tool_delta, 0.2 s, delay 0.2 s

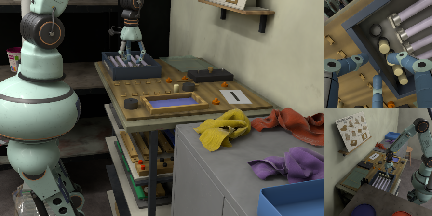R -125 398 1566, -2 100 1, 68 0 73, 40, tips 0 -26 146, 23 13 147, -28 15 147. Base. Camera 495, 1 37 93, 100 -3 0

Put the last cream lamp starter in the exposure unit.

R401499496500499502496t500500500i500500500m505498500 B500500500
